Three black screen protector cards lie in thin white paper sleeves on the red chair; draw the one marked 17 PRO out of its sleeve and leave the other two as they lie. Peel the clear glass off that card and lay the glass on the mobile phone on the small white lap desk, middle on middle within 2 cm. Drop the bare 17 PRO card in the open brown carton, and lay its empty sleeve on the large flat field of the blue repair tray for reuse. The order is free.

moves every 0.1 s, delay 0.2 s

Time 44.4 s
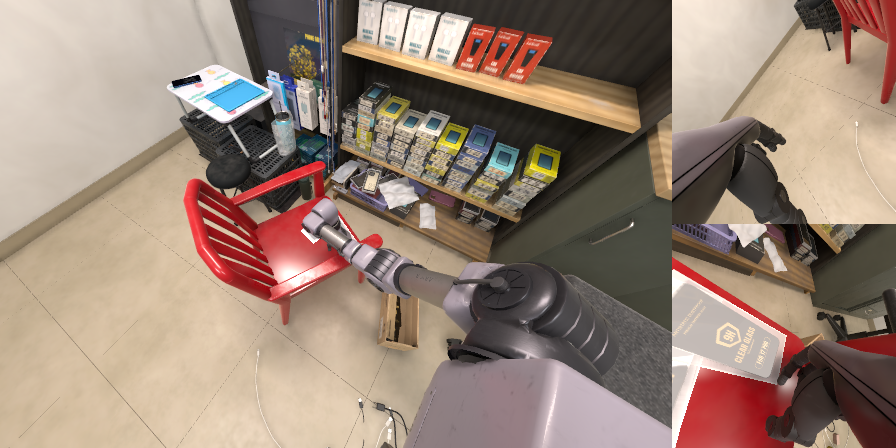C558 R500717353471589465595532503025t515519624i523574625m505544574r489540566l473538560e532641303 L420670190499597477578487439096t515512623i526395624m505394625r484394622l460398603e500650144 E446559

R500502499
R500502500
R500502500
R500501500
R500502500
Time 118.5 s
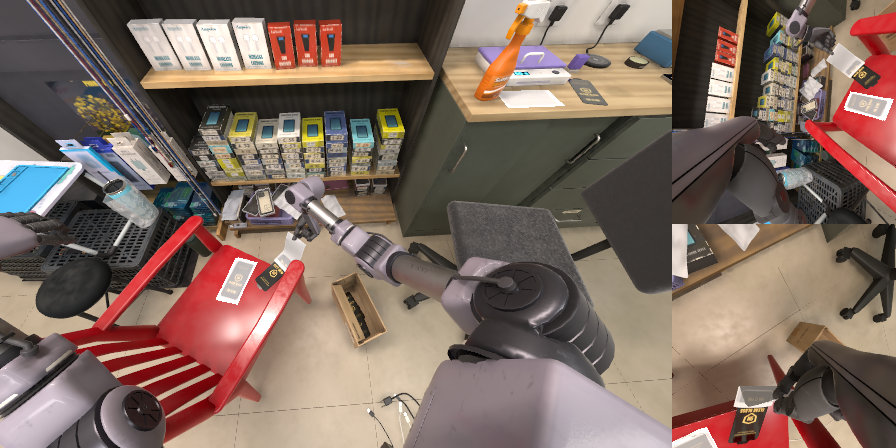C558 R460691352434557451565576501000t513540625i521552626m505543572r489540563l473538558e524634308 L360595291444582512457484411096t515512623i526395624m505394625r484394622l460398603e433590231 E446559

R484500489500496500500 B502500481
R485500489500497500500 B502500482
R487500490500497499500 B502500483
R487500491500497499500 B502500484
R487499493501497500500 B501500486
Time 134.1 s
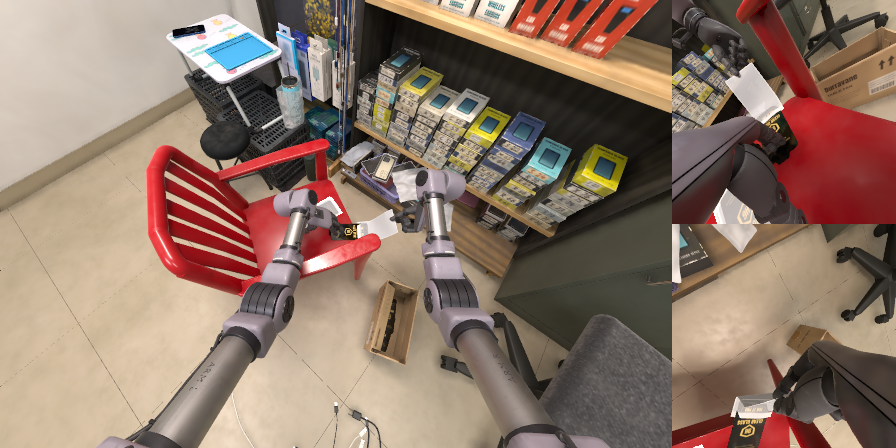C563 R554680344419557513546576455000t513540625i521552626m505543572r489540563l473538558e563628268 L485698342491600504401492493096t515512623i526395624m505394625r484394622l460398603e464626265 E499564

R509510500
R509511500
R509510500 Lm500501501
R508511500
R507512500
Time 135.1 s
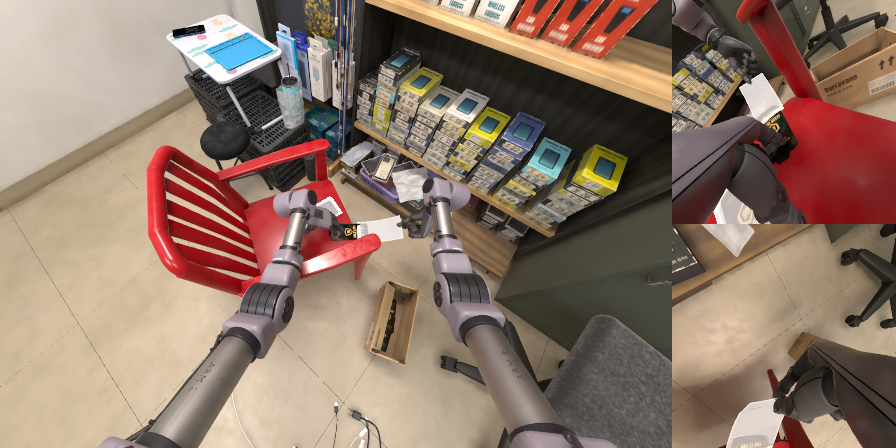C563 R562691344419557513546576455000t513540625i521552626m505543572r489540563l473538558e567624272 L485698342492600504401492493096t515512623i526395624m505393626r484394622l460398603e464626265 E499564

hold
hold
hold
Lm500501500
hold
hold
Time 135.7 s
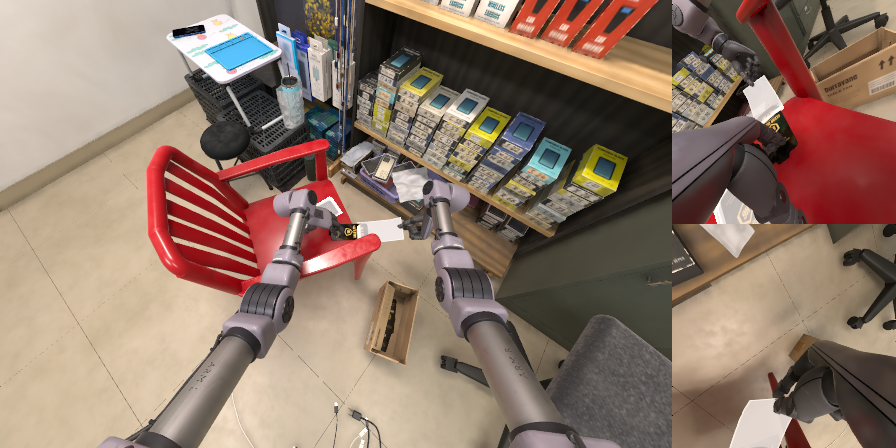C563 R563693345419557513546576455000t513540625i521552626m505543572r489540563l473538558e568623273 L485698342491600504401492493096t515512623i526395624m505394625r484394622l460398603e464626265 E499564

hold
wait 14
R502500499 Lm500501501
R505500500
R506500500
R506500500
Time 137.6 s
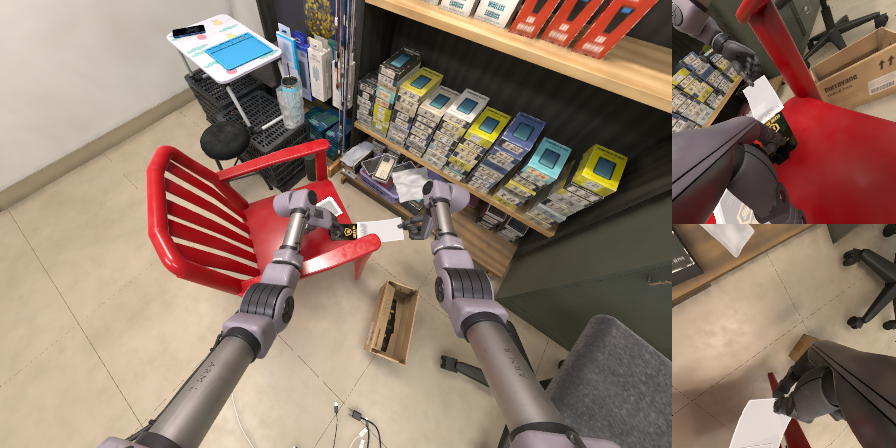C563 R564693344419557513546576455000t513540625i521552626m505543572r489540563l473538558e568622273 L485698342491600504401492494096t515512623i526395624m505394625r484394622l460398603e464626265 E499564

R506500499 Lm500501500
R506500500
R505500500
R506500500
R506500500
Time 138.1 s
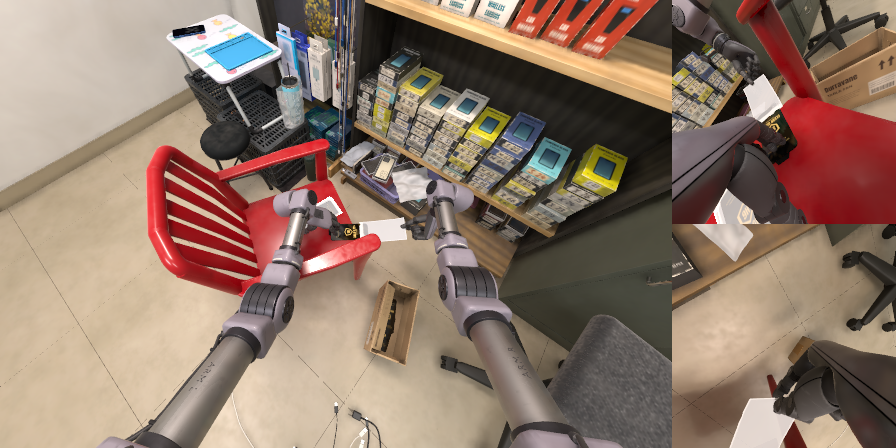C563 R567694345419557513546576455000t513540625i521552626m505543572r489540563l473538558e569621274 L485698342491600504401492493096t515512623i526395624m505393625r484394622l460398603e464626265 E499564

R506500500
R506500500
R506500500
hold
hold
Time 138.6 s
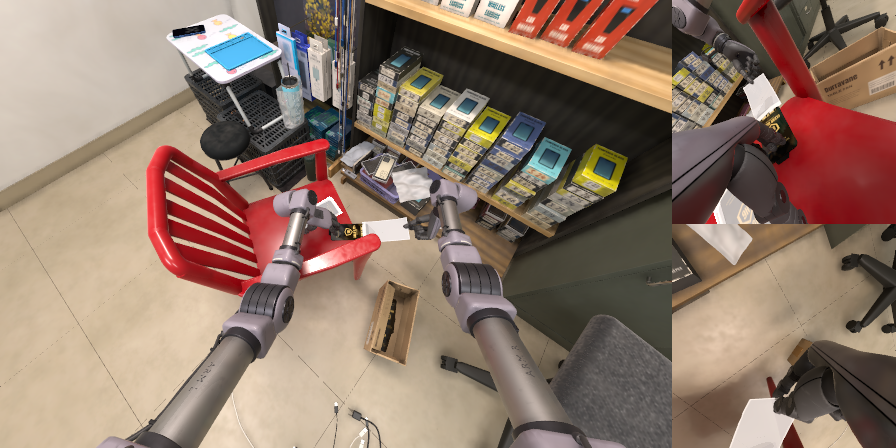C563 R570693345419557513546576455000t513540625i521552626m505543572r489540563l473538558e571619276 L485698342491600504401492493096t515512623i526395624m505393625r484394622l460398603e464626265 E499564

hold
hold
hold
R500500499
hold
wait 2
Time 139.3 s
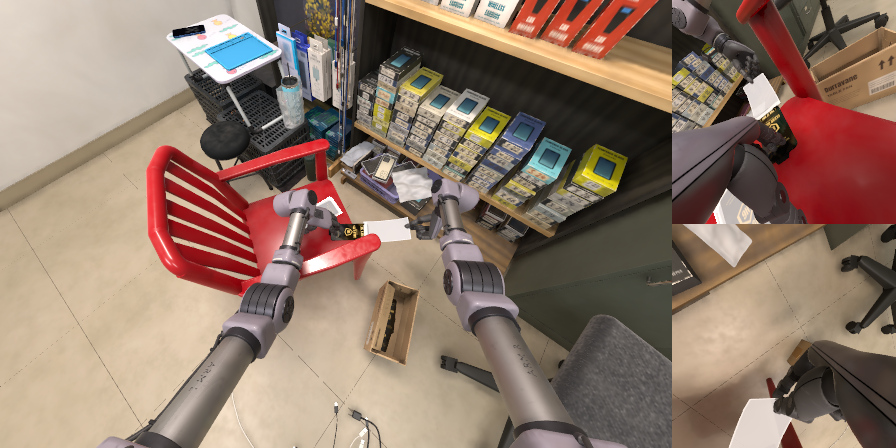C563 R570693345419557513546576455000t513540625i521552626m505543572r489540563l473538558e571619276 L485698342491600504401492493096t515512623i526395624m505394625r484394622l460398603e464626265 E499564

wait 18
R501500500 L499501500
R503500500 L497501500
R504499500 L496501500
R503499500500500499500 L496501500
R503500500 L496501499
R503500500 L495501499m500502500
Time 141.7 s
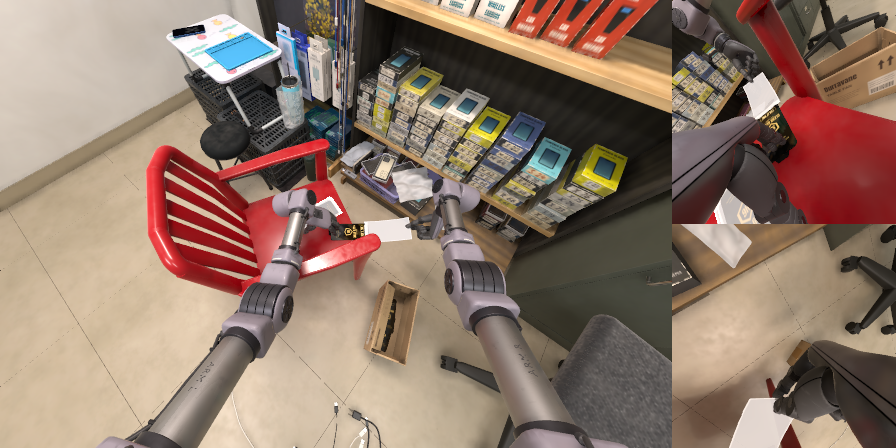C563 R571693345419557513546576455000t513540625i521552626m505543572r489540563l473538558e571618276 L484698342492600504401492494096t515512623i526395624m505393625r484394622l460398603e464626265 E499564

R503499500 L495501499
R504500499 L496501500m500503501
R504500499 L496500500
R504500500500500499500 L496500499
R503499500 L496501499
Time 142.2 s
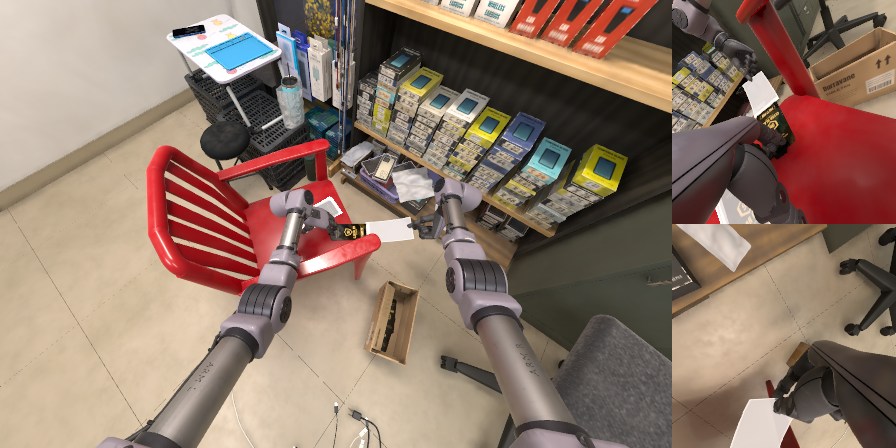C563 R573693345419558513547576454000t513540625i521552626m505543572r489540563l473538558e572617277 L482698342492600504401492494096t515512623i526395624m505394625r484394622l460398603e462627265 E499564

R503499500 L496501500
Lm500501500
hold
hold
hold
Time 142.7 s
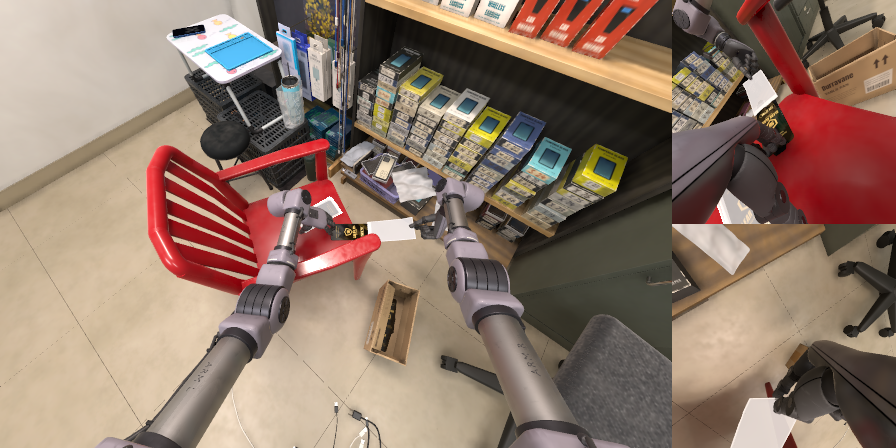C563 R574693345420558513547575455000t513540625i521552626m505543572r489540563l473538558e573617277 L481698342492600504401492494096t515512623i526395624m505394625r484394622l460398603e462627265 E499564

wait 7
Lm500501500
hold
hold
hold
hold
hold
Lm500500501
hold
hold
R502500500500500499500
R504499500
R505498500500500498500
R505498500500500498500
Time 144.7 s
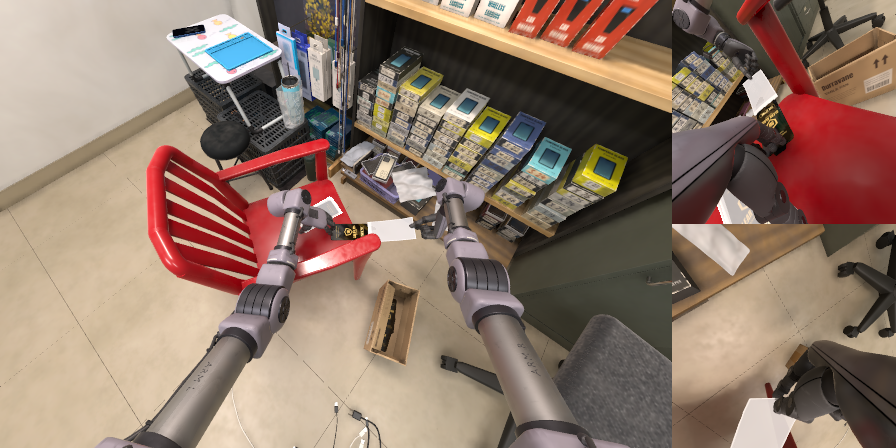C563 R575693345420559513548575455000t513540625i521552626m505543572r489540563l473538558e573617277 L481698342491600504401492494096t515512623i526395624m505394626r484394622l460398603e462627265 E499564

R505498500500500498500
R505499500500500498500
R505498500500500497500
R505496500500500497500 Lm500501500
R505495500500500497500
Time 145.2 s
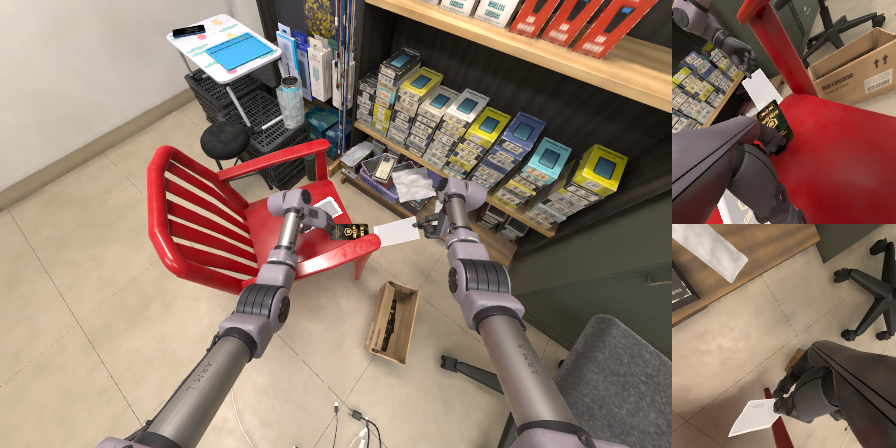C563 R578692345423562513551573455000t513540625i521552626m505543572r489540563l473538558e573617276 L481698342491600504401492494096t515512623i526395624m505394626r484394622l460398603e462627265 E499564

R505494500500500498500
R505494500500500498500 Lm500501500
R505494500500500497500
R503496499
R501498499
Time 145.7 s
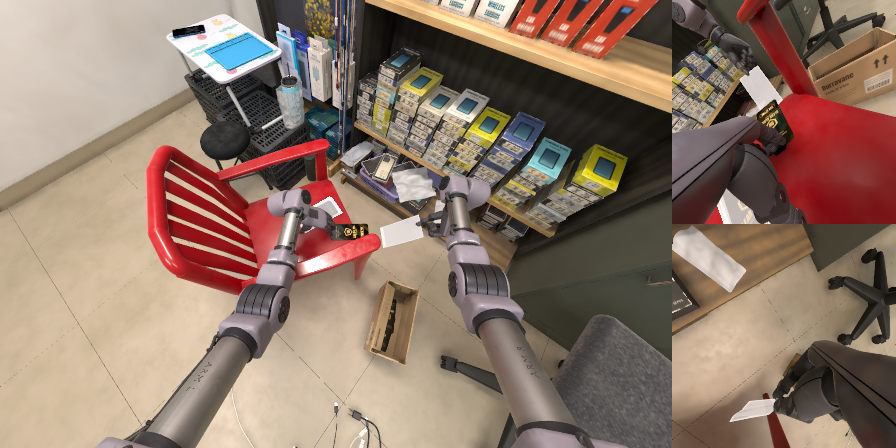C563 R580689345426566513554571455000t513540625i521552626m505543572r489540563l473538558e574620274 L481698342491600504401492493096t515512623i526395624m505394625r484394622l460398603e462627265 E499564

hold
hold
hold
hold
hold
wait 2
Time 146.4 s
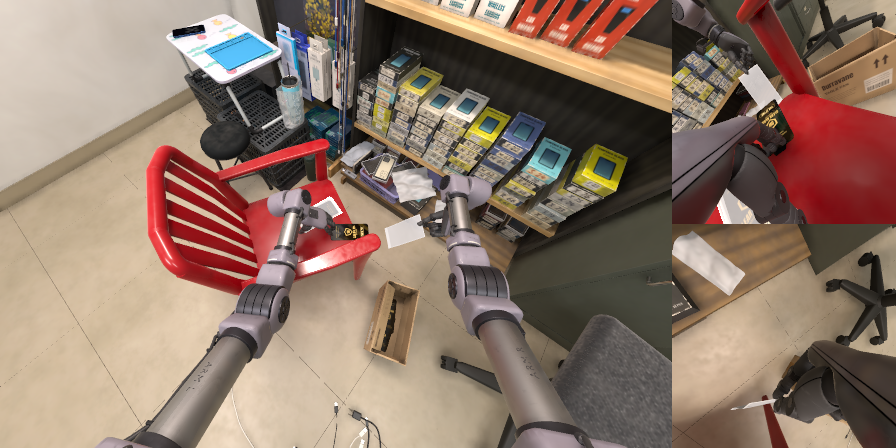C563 R581688345426566513555570455000t513540625i521552626m505543572r489540563l473538558e574620274 L481698342491600504401492493096t515512623i526395624m505394625r484394622l460398603e462627265 E499564

hold
hold
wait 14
R500499500 L500500499
R500496500e500497499 L500497499e500496499
R500490500e500491499 L500491500e500490500
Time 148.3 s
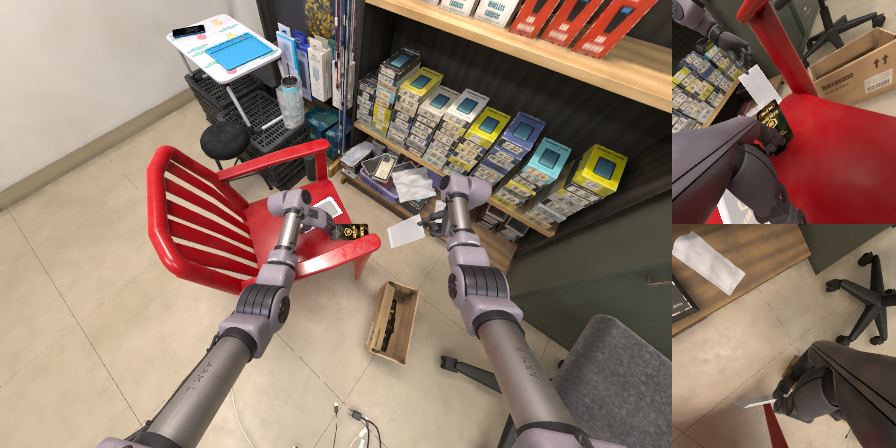C563 R581688345426566513555570455000t513540625i521552626m505543572r489540563l473538558e574620274 L481698342491600504401492493096t515512623i526395624m505394625r484394622l460398603e462627265 E499564

R500484500e500484499 L500483501m500499500e500483500
R500479500e500482498 L500478501m500499500e501481499
R500473501e501481497 L501473501e501480498
R500476500e500482498 L501476500e501481498
R500479499e500481499 L500479499e500481499
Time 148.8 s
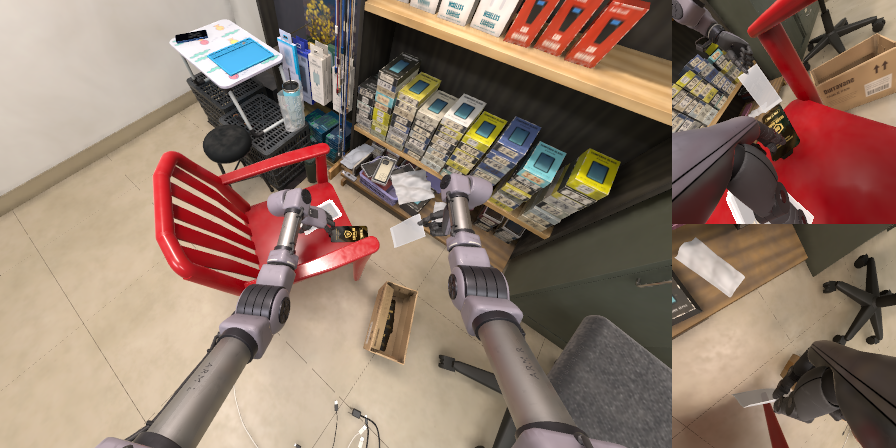C563 R581687345426566513555570455000t513540625i521552626m505543572r489540563l473538558e574621273 L481697342491599504401491493096t515512623i526395624m505394625r484394622l460398603e462628264 E499564

R500480499e500480499 L500480499e500480500
R500480500e500479500 L500480500e500479500
R500481501e500478500 L500480501e500478501
R500480501e500479500 L500480501e500479500
R500479501e500480499 L500479500e500479500
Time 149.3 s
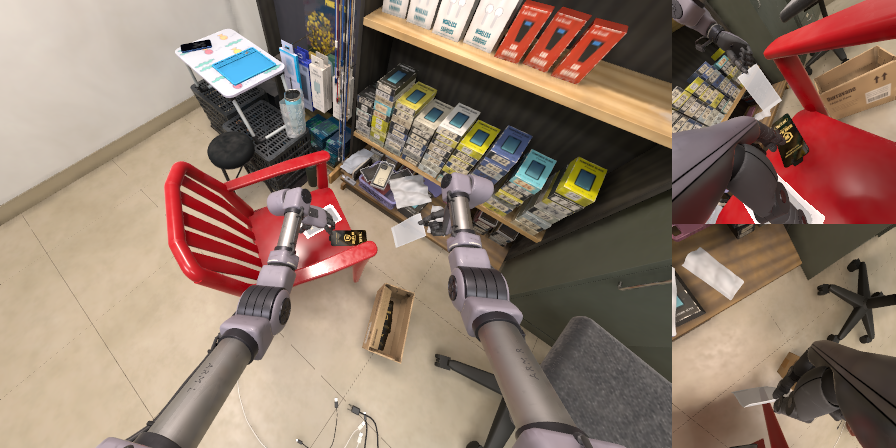C563 R581687345426566513555570455000t513540625i521552626m505543572r489540563l473538558e574622273 L481697342491600504401491493096t515512623i526395624m505394625r484394622l460398603e462629264 E499564

R500481500e500480499 L500481500e500480500
R500482499e500480499 L500482499e500480500
R500480500e500480499 L500480500e500479500
R500480500e500480499 L500480500e500479500
R500480500e500480500 L500480501e500479500
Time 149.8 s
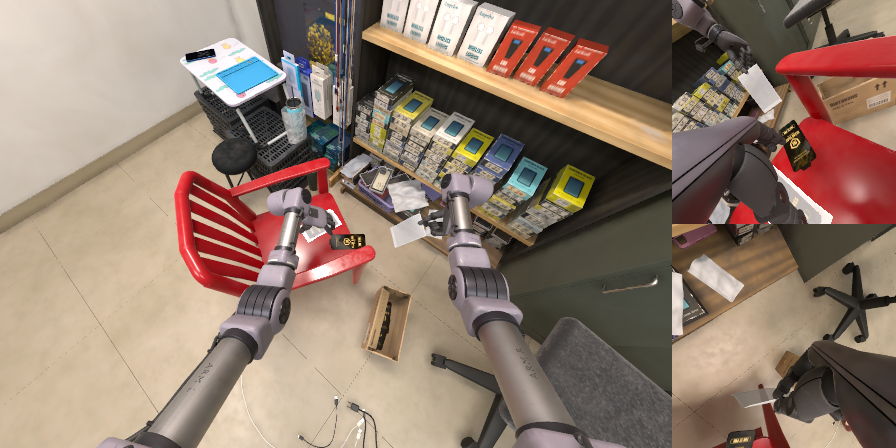C563 R581687345426566513555570455000t513540625i521552626m505543572r489540563l473538558e574621273 L481697342491600504401491493096t515512623i526395624m505394625r484394622l460398603e462628264 E499564

R500480500e500480500 L500480500e500480500
R500480500e500480500 L500479500e500480499
R500480500e500480500 L500480499e500480499
R500480500e500480499 L500480500e500479500
R500480500e500480500 L500481500e500479500
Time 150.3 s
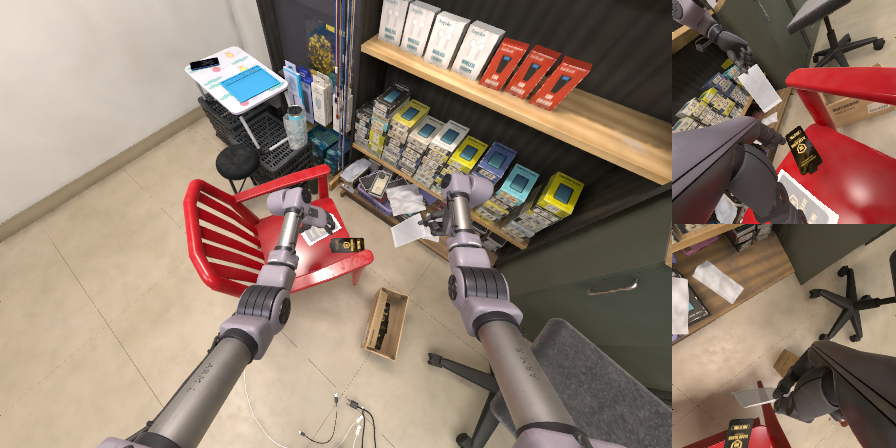C563 R581687345426566513555570455000t513540625i521552626m505543572r489540563l473538558e574622273 L481697342491600504401491493096t515512623i526395624m505394625r484394622l460398603e462629264 E499564

R500484500e499478501 L500484500e499478501
R500489500e499480502 L500489500e499481502
Re499489501 Le499489501
hold
hold
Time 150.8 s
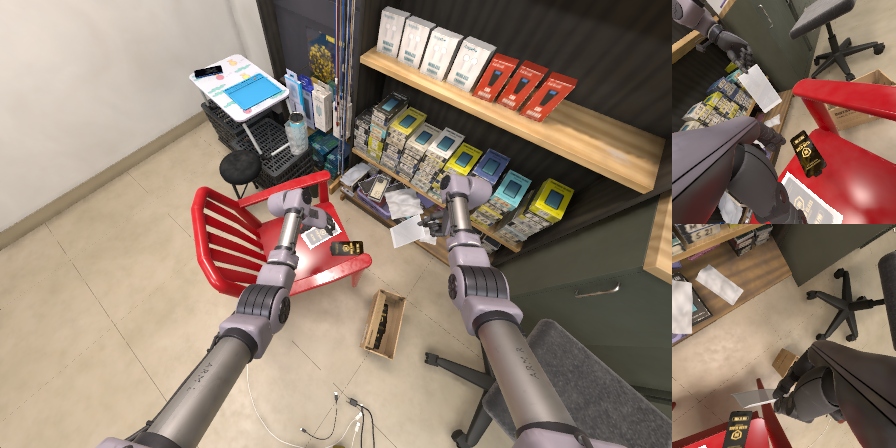C563 R581689345426566513555570455000t513540625i521552626m505543572r489540563l473538558e574620274 L481699342491600504401491494096t515512623i526395624m505394625r484394622l460398603e462627265 E499564

hold
hold
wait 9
R500498502501499499500 L498497502501500500500
R500490509505496497500 L488485510502498502500
R499482517509491494500 L477471519504495504500
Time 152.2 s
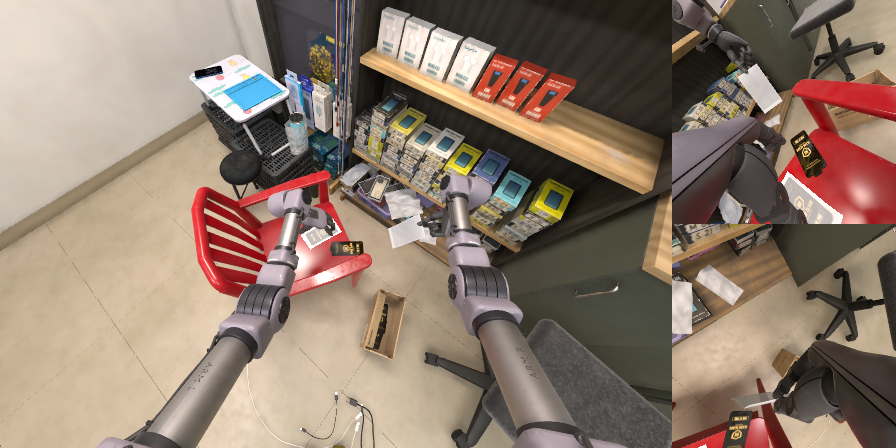C563 R581688345427567513556570456000t513540625i521552626m505543572r489540563l473538558e574620274 L480698342491599505401491493096t515512623i526395624m505394625r484394622l460398603e462627265 E499564

R498476522511489492500 L471462525505493504500
R498475523511489492500 L470461526505492504500
R498474522511489492500 L470460524505492505500
R499473520511489491500 L471458522505492505500
R500473517511490490500 L473459517505492504500
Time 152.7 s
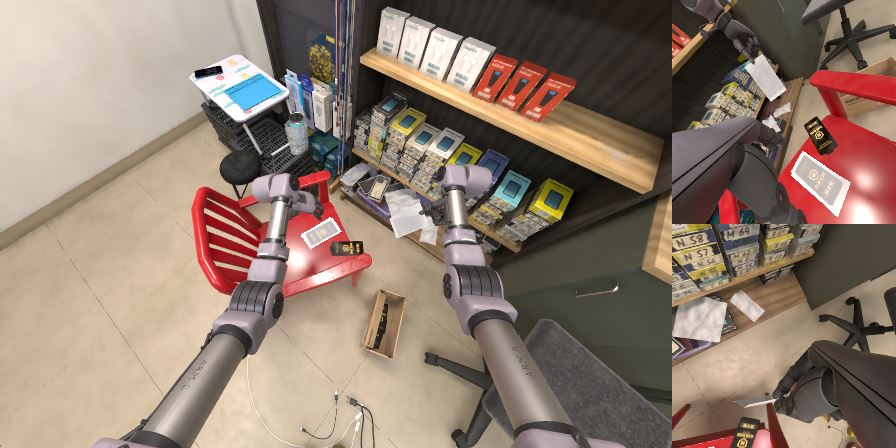C563 R581677355433573513570568479000t513540625i521552626m505543572r489540563l473538558e570620275 L467680353483598511403485481096t515512623i526395624m505394625r484394622l460398603e457626267 E499564

R500472516511490490500 L472457516506492504500
R499470517511489490500 L471456515506492504500
R499468517511490490500 L472456514505491504500
R499466515511490490500 L473455512505491503500
R500464513511490489500 L472454509506491503500
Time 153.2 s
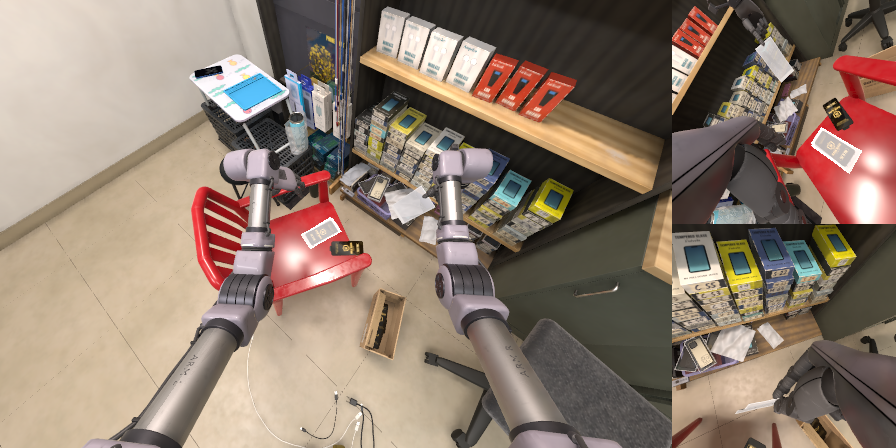C563 R581661365445582517584554508000t513540625i521552626m505543572r489540563l473538558e566621275 L451656362473595518409481464096t515512623i526395624m505394625r484394622l460398603e452622271 E499564

R499465512510491489500 L473455505506491503500
R499464511510492489500 L474454504506490503500
R500462509510492488500 L474454503506490503500
R500460507510492487500 L474452501507489503500
R500460505510493488500 L474453497507489502500
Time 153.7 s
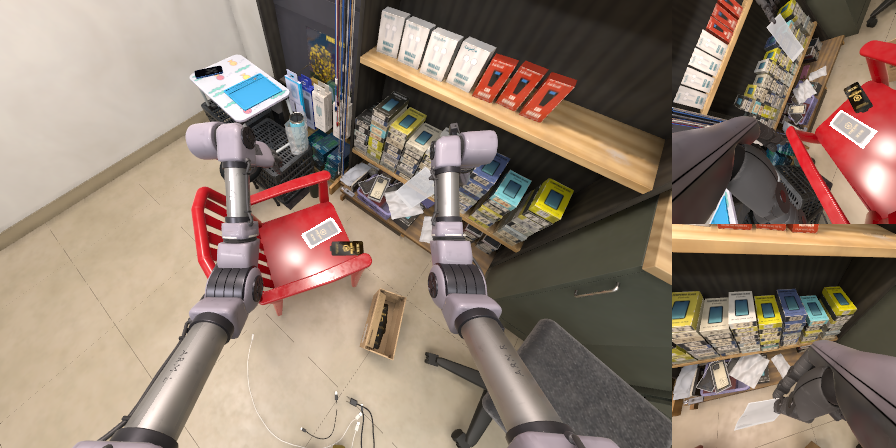C563 R581644370458588524589535528000t513540625i521552626m505543572r489540563l473538558e562621275 L438634365466591523416482448096t515512623i526395624m505394625r484394622l460398603e447619274 E499564

R500458504511493487500 L475452495507489502500
R501457501510494487500 L476453493507489502500
R501457499509495486500 L477453491507489501500
R502455497510496486500 L476452489507489501500
R501455495510496486500 L477454488507489501500
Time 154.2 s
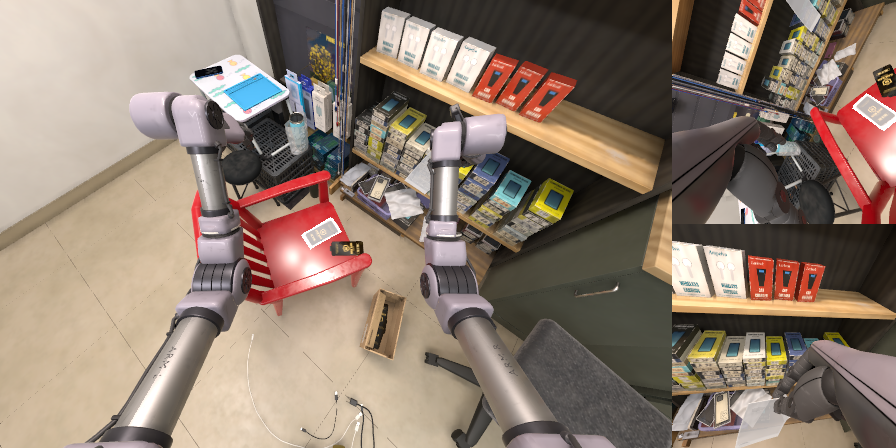C563 R583620372478590537590504543000t513540625i521552626m505543572r489540563l473538558e558621276 L424607361458587527430488429096t515512623i526395624m505394625r484394622l460398603e442615277 E499564

R501457491509497486500 L486472492504493500500
R503457488508498486500 L495489497502497500500
R503458486508499486500
R503458485508499487500
R504460482507500487500
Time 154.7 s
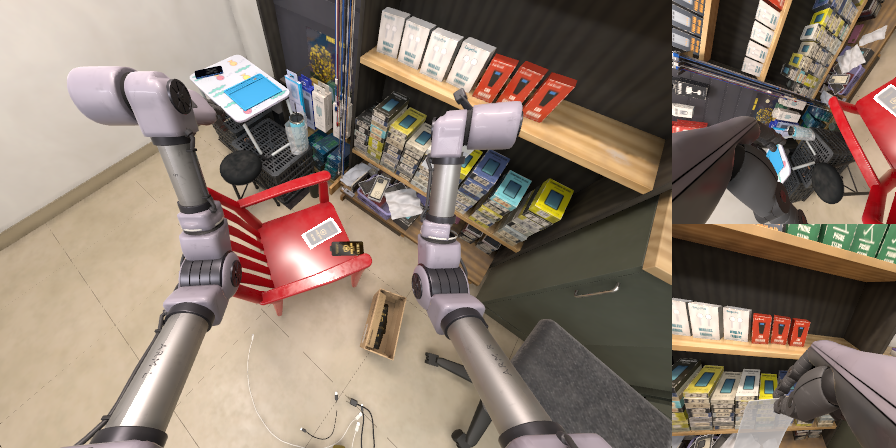C563 R584599367496587549586478545000t513540625i521552626m505543572r489540563l473538558e554621276 L419597359456585528436492423096t515512623i526395624m505394625r484394622l460398603e439612278 E499564

R504461480507501487500
R504462478506502487500
R504464479506502488500
R503477486504502493500
R502492495
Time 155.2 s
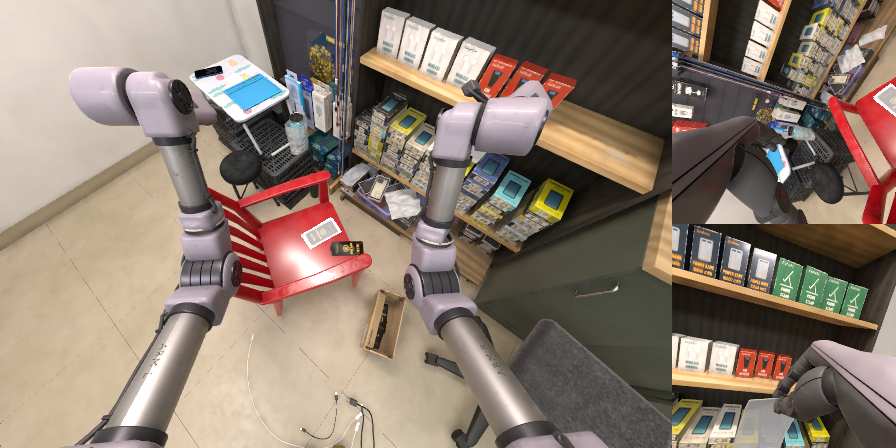C563 R587579357516579559579454540000t513540625i521552626m505543572r489540563l473538558e549620276 L419597359455585528436492423096t515512623i526395624m505394625r484394622l460398603e439612278 E499564

hold
hold
hold
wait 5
B500505499
B500515497
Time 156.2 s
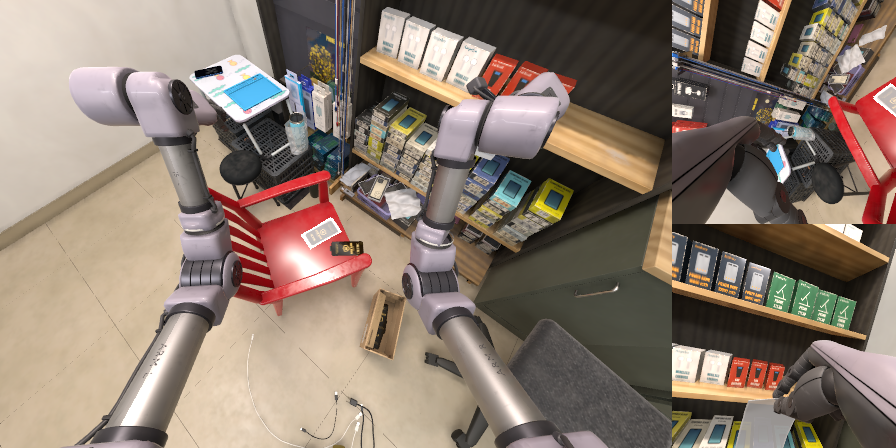C563 R588576356518578560579452539000t513540625i521551626m505543572r489540563l473538558e549620276 L419597359455585528436492423096t515512623i526395624m505394625r484394622l460398603e439612278 E499564

B501527495
R495501500500500500500 B502538494
B502548492
R497501501 B502555491
B502562489
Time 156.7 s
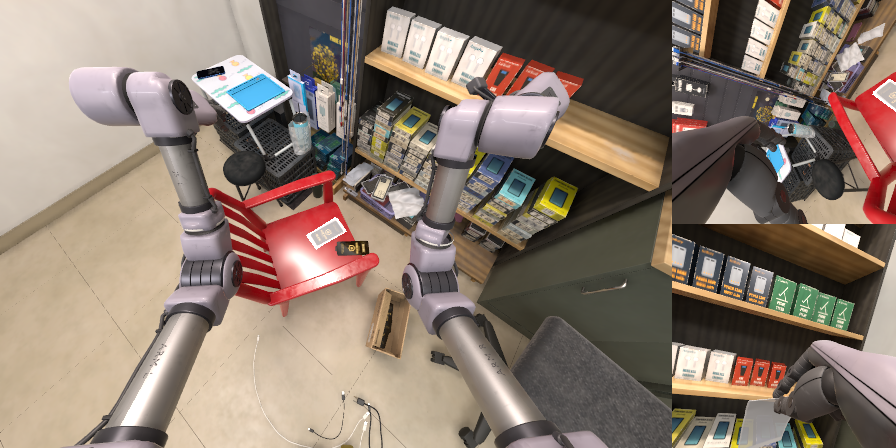C563 R588576356518578560578452539000t513540625i521552626m505543572r489540563l473538558e548620276 L419598359455585528436492423096t515512623i526395624m505394625r484394622l460398603e438612278 E499564

B502567489
B503571488
B503571487
B503570487
B503569488
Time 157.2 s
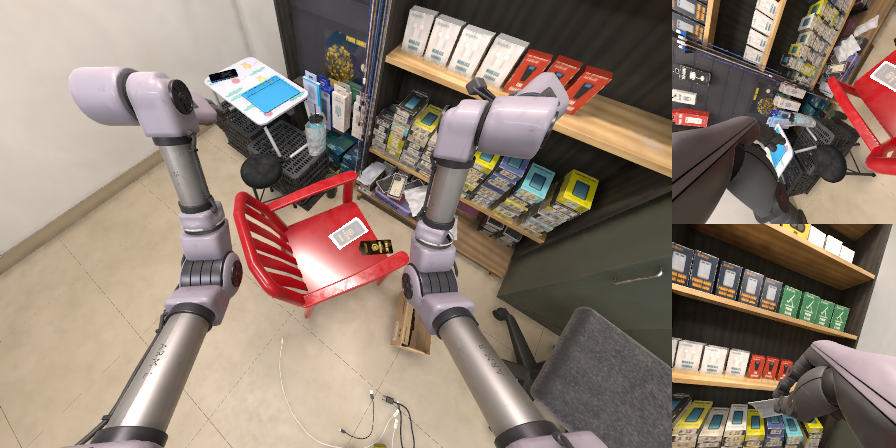C563 R588577356518578560579452539000t513541625i521552626m505543572r489540563l473538558e549620276 L419597359455585528436492423096t515512623i526395624m505394625r484394622l460398603e439612278 E499564

B503565489
B502557490
B501550491
B501542492
B501533494
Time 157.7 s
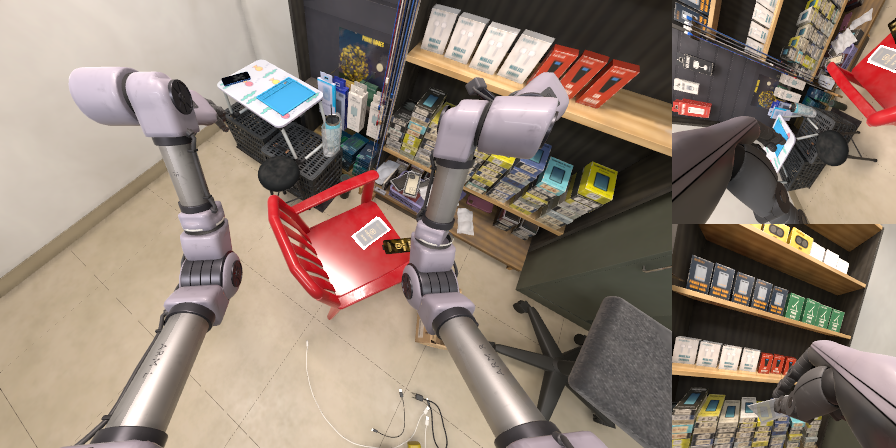C563 R588576356518578560578451539000t513541625i521553626m505543572r489540563l473538558e548620276 L419597359456585528436492423096t515512623i526395624m505394625r484394622l460398603e438612278 E499564

B501526497
B501513500
B502507500
B505508498
B510516496
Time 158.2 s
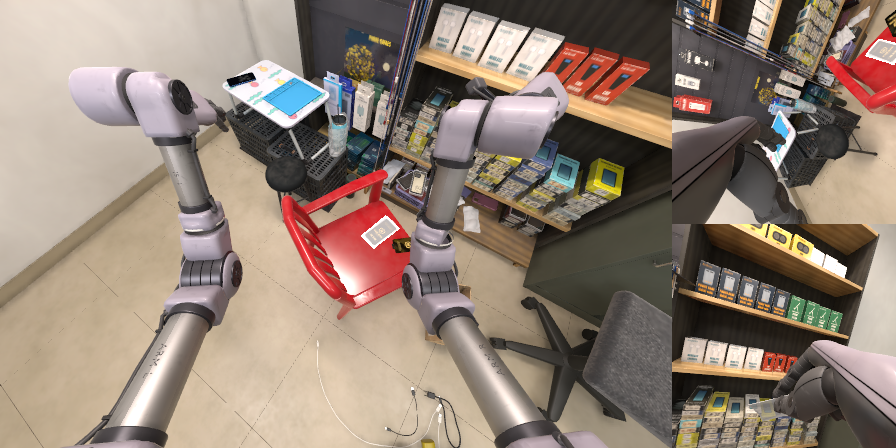C563 R587577356518578560579452539000t513541625i521553626m505543572r489540563l473538558e550620276 L418597359455585528436492423096t515512623i526395624m505394625r484394622l460398603e439612278 E499564

B514525495
B518534495
B522541495
Rt502504499 B525549493
L499499501 B528555492
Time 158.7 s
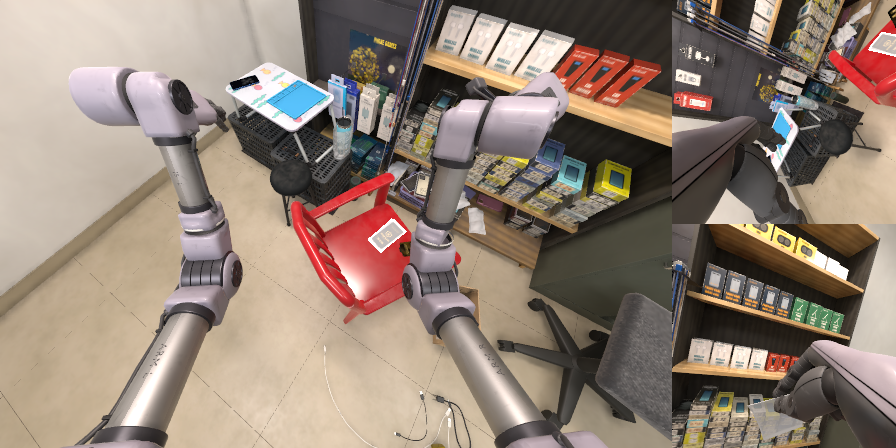C563 R588577356518578560579452539000t513541625i521553626m505543572r489540563l473538558e551620275 L419598359455585528436492423096t515512623i526395624m505394625r484394622l460398603e441612277 E499564

B531559491
B533561491
B533564490
B534566490
B534567490
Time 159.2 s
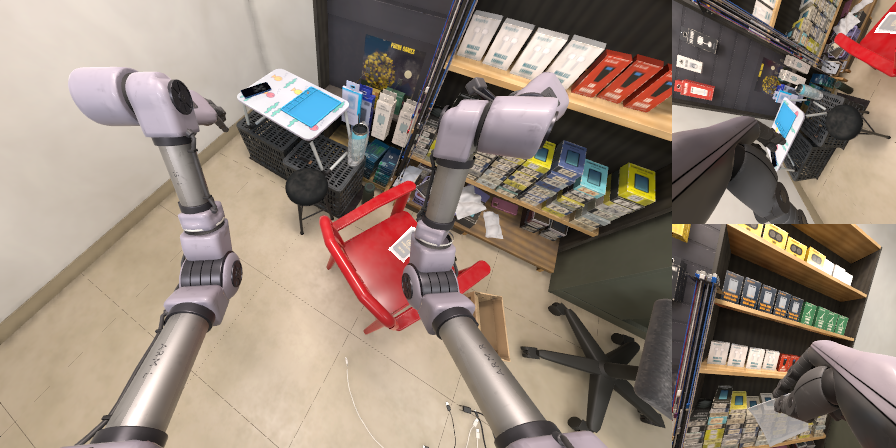C563 R588576356518578560578451539000t513542625i521553626m505543572r489540563l473538558e552620274 L419598359456585528436492423096t515512623i526395624m505394625r484394622l460398603e442612276 E499564

B533564491
B533563491
B531559492
B529555492
B526549493
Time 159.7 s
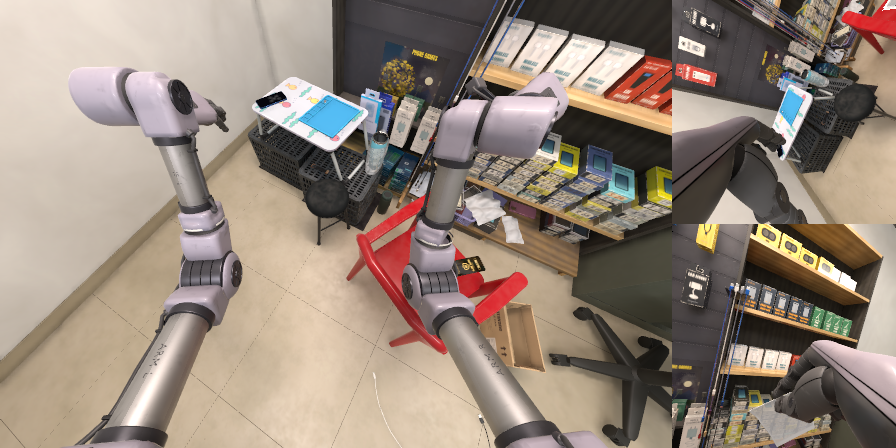C563 R588577356518578560579452539000t512542625i521553626m505543571r489540563l473538558e549620276 L419597359455585528436492423096t515512623i526395624m505394625r484394622l460398603e439612278 E499564

B523544493
B519538494
B515530496
B512524497
B508515499
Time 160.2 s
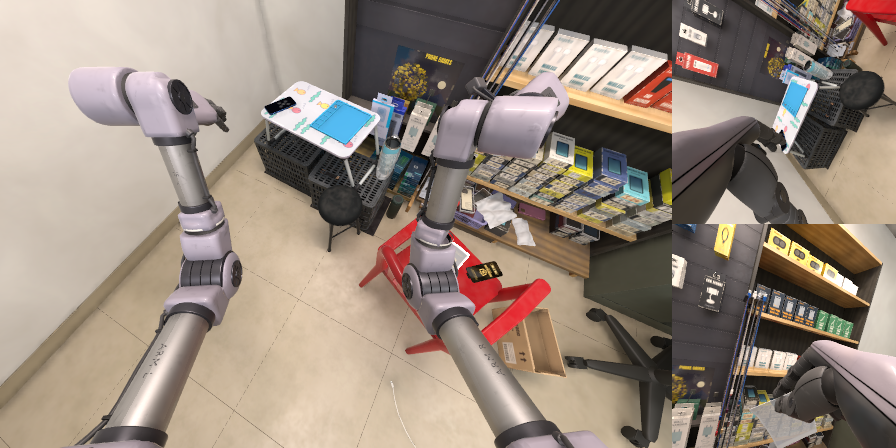C563 R588576356518578560578452539000t512542625i521553626m505543571r489540563l473538558e548620276 L419598359456585528436492423096t515512623i526395624m505394625r484394622l460398603e438612279 E499564

hold
B503502499
B508505498
B515512498
B521518499
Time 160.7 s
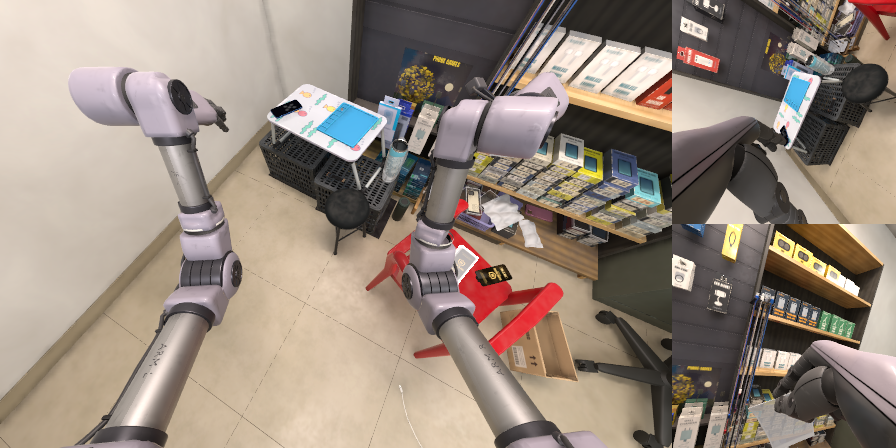C563 R588577356518578560578452539000t512541625i521552626m505543571r489540563l473538558e549620276 L419598358456585528436492423096t515512623i526395624m505394625r484394622l460398603e439612278 E499564

B529524498
B534528497
B539532496
B542535496
B547539496
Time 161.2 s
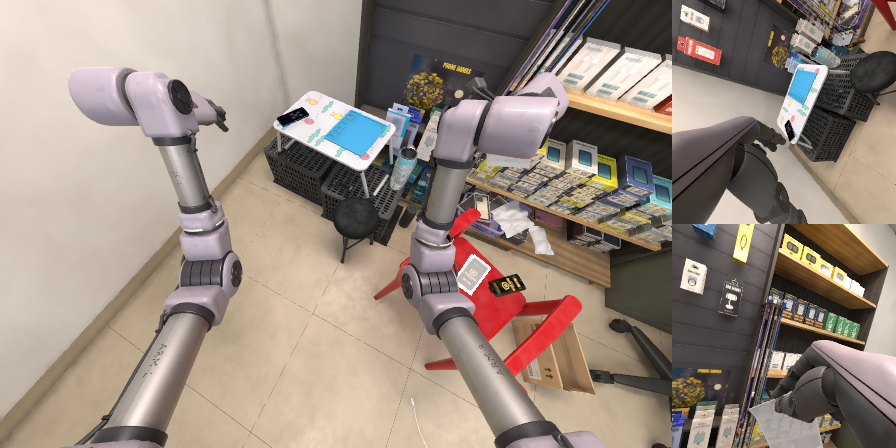C563 R588577356518578560579452539000t512541625i521552626m505543571r489540563l473538558e550620274 L419598359456585528436492423096t515512623i526395624m505394625r484394622l460398603e440612276 E499564

B551542496
B554545495
B555545495
B557547494
B558547495
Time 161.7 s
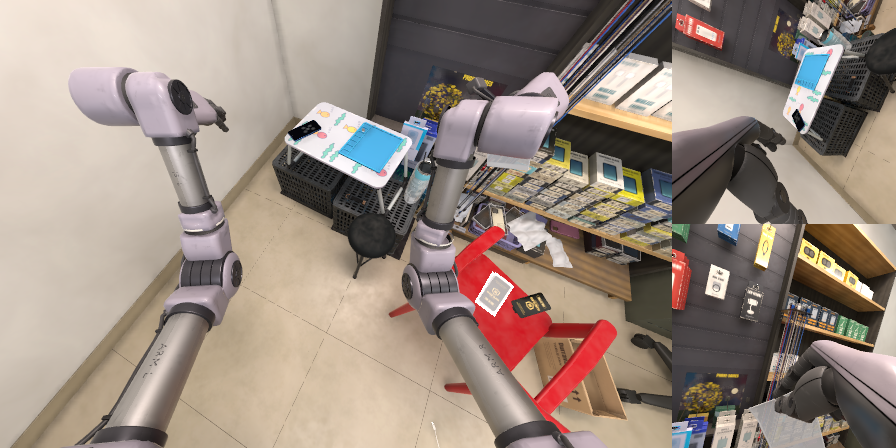C563 R588577356518578560579452539000t512541625i521552626m505543571r489540563l473538558e551620273 L419597359455585528436492423096t515512623i526395624m505394625r484394622l460398603e441612276 E499564

B560549495
B560549495
B557547494
B556546495
B554544495
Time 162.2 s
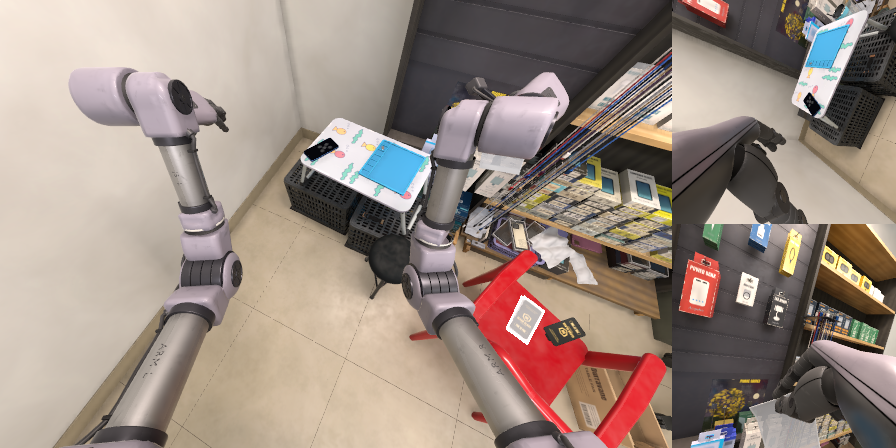C563 R588577356518578560579452539000t511541625i521552626m505543571r489540563l473538558e551620273 L419597359455585528436492423096t515512623i526395624m505394625r484394622l460398603e441612275 E499564

B550541496
B546538496
B542535496
B537531496
B533527497
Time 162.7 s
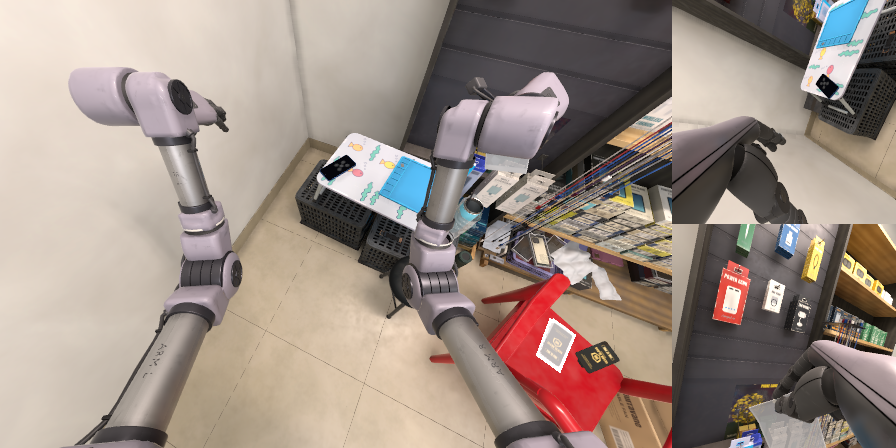C563 R588577356518578560579452539000t512541625i521552626m505543571r489540563l473538558e551620274 L419597359455585528436492423096t515512623i526395624m505394625r484394622l460398603e440612276 E499564

B527522498
B521517498
B515513498
B509508499
hold
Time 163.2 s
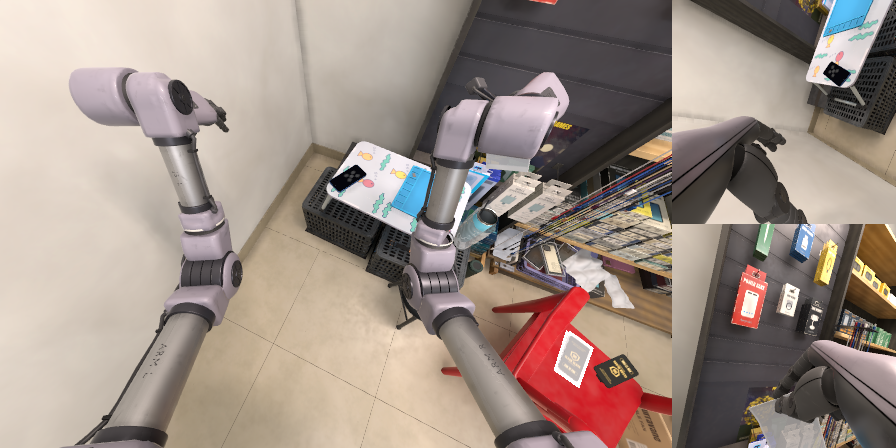C563 R587576356518578560579452538000t512541625i521552626m505543571r489540563l473538558e550620275 L419597359455585528436492423096t515512623i526395624m505394625r484394622l460398603e440612277 E499564

hold
hold
hold
hold
hold
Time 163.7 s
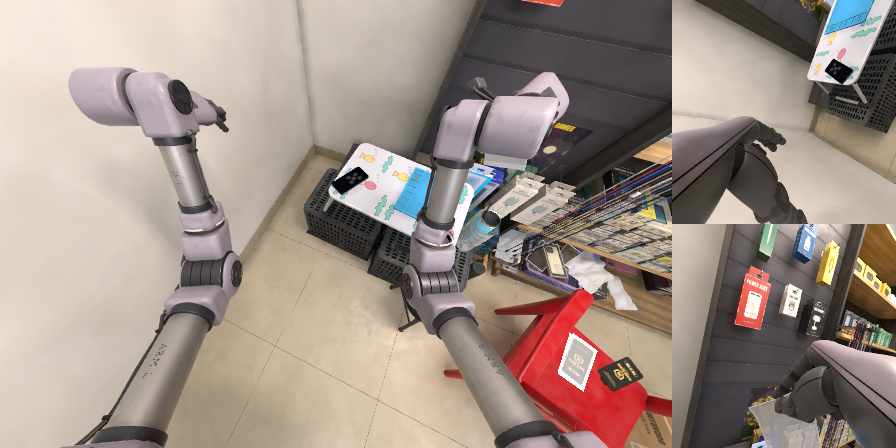C563 R588577356518578560579452539000t512541625i521552626m505543571r489540563l473538558e549620276 L419597359455585528436492423096t515512623i526395624m505394625r484394622l460398603e439612278 E499564

hold
hold
E491496
E468483
E438467
E415455
